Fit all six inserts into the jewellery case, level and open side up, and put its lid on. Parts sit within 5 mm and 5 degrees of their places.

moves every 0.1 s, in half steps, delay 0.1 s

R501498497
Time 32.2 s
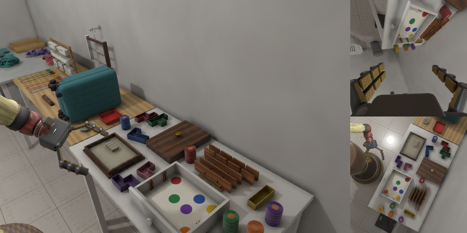C531 R425634421587547485534466588132e365531354

B502503500
B507510500
R499496498 B515521500
B522531500
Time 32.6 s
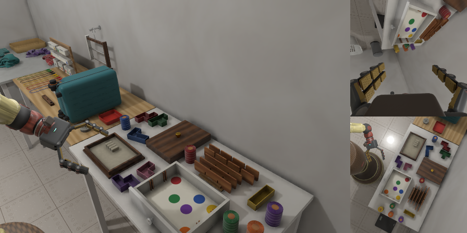C531 R424634423587547485533466588132e365531356

B529540500
B534547501
B538553501
B540556501
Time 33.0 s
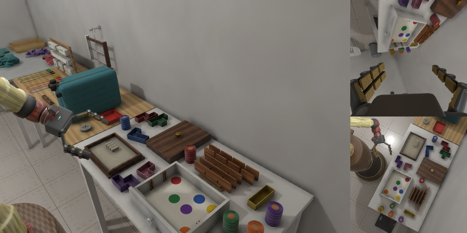C531 R420634447587547485533466588132e361531381

B541557500
B540556500
B537552500
B532546501
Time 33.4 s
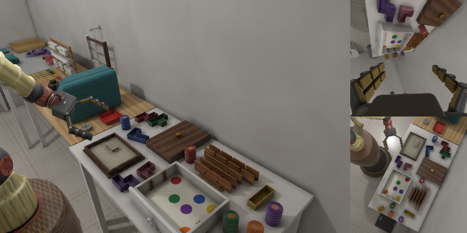C531 R415634471587547485533466588132e357531401

B527538501
B520528500
B513518500
hold
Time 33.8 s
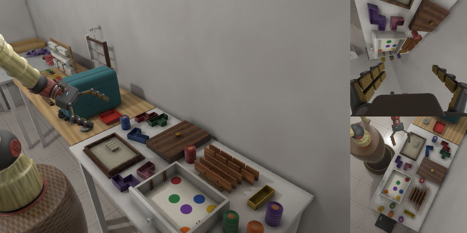C531 R412634489587547485533466588132e353530421

hold
hold
hold
hold
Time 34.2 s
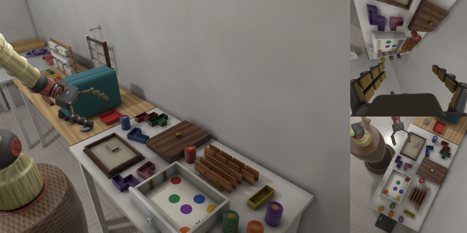C531 R412633488587547485533466588132e353531422

hold
R499498498
hold
hold
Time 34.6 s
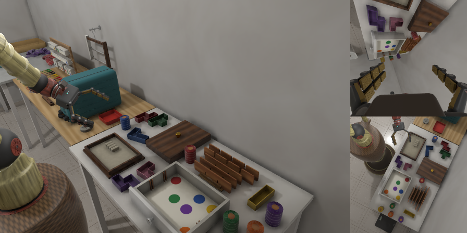C531 R412634490587547485533466588132e353531423

hold
R503498497500500500460
R519500494498504505460
R542502490497510512460
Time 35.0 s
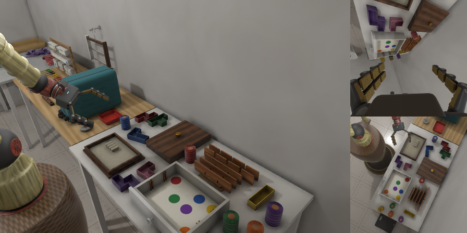C531 R413634489587547484534467588132e353531423

R566504486495516519500
R581508484493518525460
R587508484493520529460
R589508483493520529460
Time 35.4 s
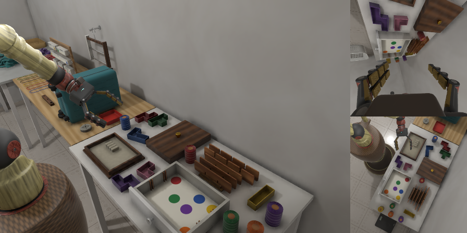C531 R426636487577558473547476585110e356529426

R589508483492520527460
R584508483494520527460
R574506485495518524460
R564504487495514519460
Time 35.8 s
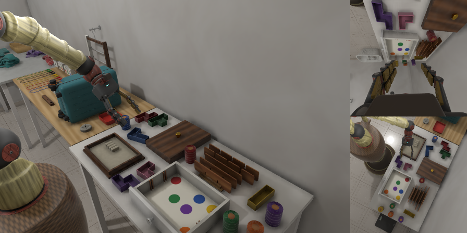C531 R443638484559570460563491577073e364528434

R550502489495510513460
R535500491498508510460
R517500495
R507498495
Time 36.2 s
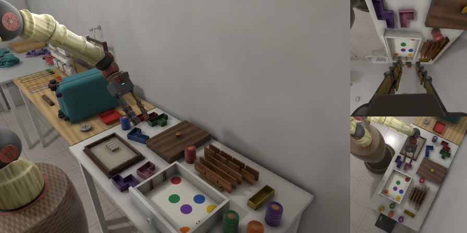C531 R453639483548575454569500573032e372530440

hold
R498496496500500500500
hold
hold
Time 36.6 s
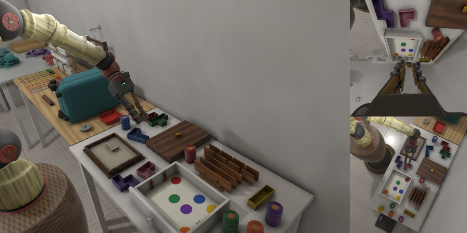C531 R453639483548575454569500573020e372530440

R501500497e502508505
R501506497e502516505
R498516496e502526504
R498526496e504534505
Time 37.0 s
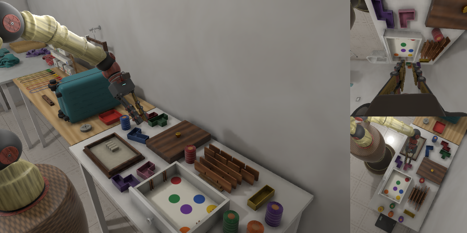C531 R453640483548575454569500573020e372531440

R500538496e502544505
R501546497e502554505
R501554497e505558507
R499558498e506556508
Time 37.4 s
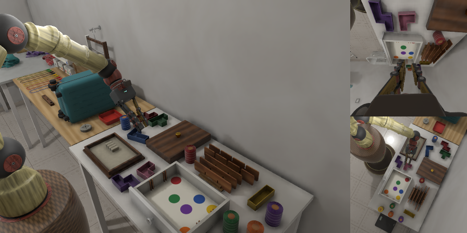C531 R453649483548574454569500573019e372539440

R498556496e506554508
R498548496e502552505
R500546496e502552505
R500546496e504552505
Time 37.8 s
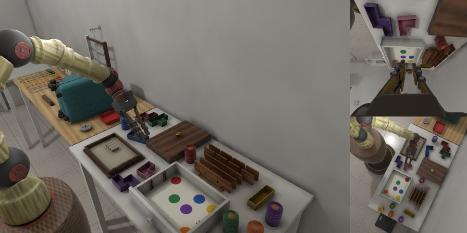C531 R453660483548574454569500573019e373549441

R500548496e505552507
R501544497e502550505
R499542498e502548505
R499540498e502548505
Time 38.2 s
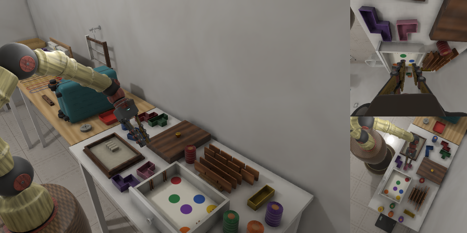C531 R453670483548574454569500573019e373559441

R499542498e502548505
R501542497e502548505
R501542497e502548505
R500542496e502548505
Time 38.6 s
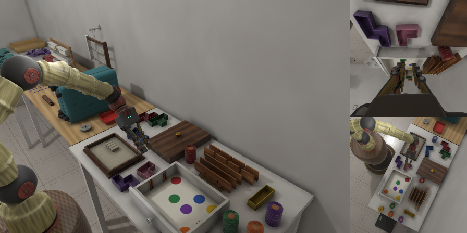C531 R453680483548574454569500573019e373571441

R498540496e502546504
R499538498e502544505
R499536498e502542505
R501538497e505542507
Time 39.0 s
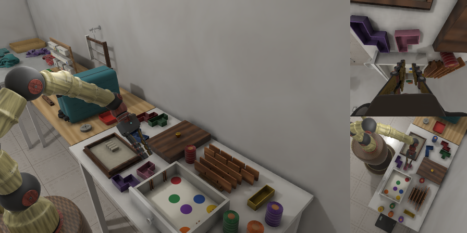C531 R453689483548574454569500573020e373579441

R501536497e502542505
R501532497e502540504
R498522496e500536500
R499512498e500524500
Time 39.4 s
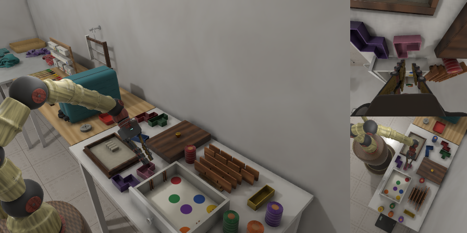C531 R453695483548574454569500573019e373585441

R499502498
hold
hold
hold
